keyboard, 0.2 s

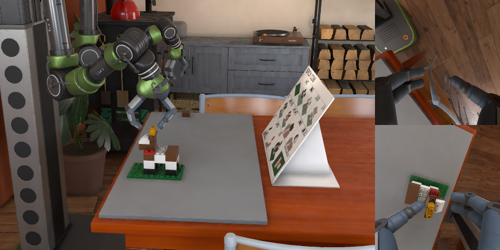R -108 442 1265, -11 99 -7, -95 -13 -29, 47, tips 0 -33 134, 12 31 135, -12 32 135. L -49 492 2075, 0 100 -1, 57 1 82, 45, tips 0 32 133, 12 -30 134, -12 -30 134. Base. Camera 610, 0 33 95, 100 0 0

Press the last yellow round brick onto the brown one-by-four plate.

R> a15 f7 s47 i1 e2 l2 z22 thumb 0 -2 3 index 0 2 4 middle 0 2 4 L> z21 thumb 0 3 4 index 0 -1 4 middle 0 -1 4
